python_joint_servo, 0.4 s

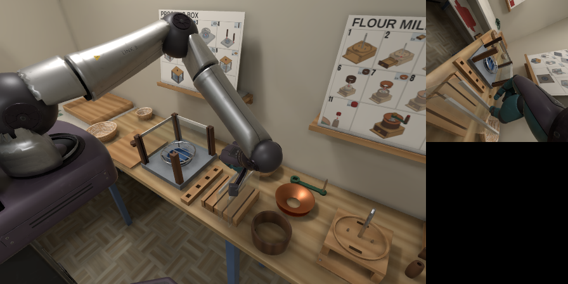R joints 11 81 -48 92 -82 -98 -17, 455 -192 185, 45 12 -88, 5 99 15, 7, tips 15 31 124, 16 62 125, 6 43 74, -10 40 66, -21 39 60. Torso joints 963. Base. Camera -16 -493 702, 63 51 -59, 59 -80 -6
arm.servo_j([0.199, 1.422, -0.843, 1.611, -1.423, -1.709, -0.298])
arm.gripper.move(0.007)
arm.move_thumb(0.015, 0.031, 0.124)
arm.move_index(0.016, 0.062, 0.125)
arm.move_middle(0.006, 0.043, 0.074)
arm.move_ring(-0.010, 0.040, 0.066)
arm.move_little(-0.021, 0.039, 0.060)
torso.move(0.963)
base.move(0.000, 0.000, 0.000)

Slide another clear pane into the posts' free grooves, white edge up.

arm.servo_j([0.204, 1.433, -0.838, 1.602, -1.417, -1.703, -0.302])
